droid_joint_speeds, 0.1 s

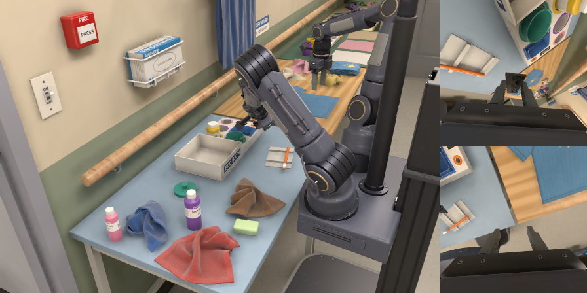R joints 29 -4 3 107 -19 68 -10, 314 -409 223, 0 0 -100, -17 -99 0, 58. L joints -15 39 19 111 27 11 56, 422 -124 147, 18 -70 -69, 77 -33 54, 31. Torso joints 450. Base. Camera -179 1089 830, 48 -72 -50, -84 -54 -4

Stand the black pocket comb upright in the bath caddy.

[0.00, 0.00, 0.00, 0.00, 0.00, 0.00, 0.00, 0.48, -0.06, -0.01, -0.04, -0.25, -0.33, 0.27, -0.33, 0.75, 0.000, 0.000, 0.000, 0.00]
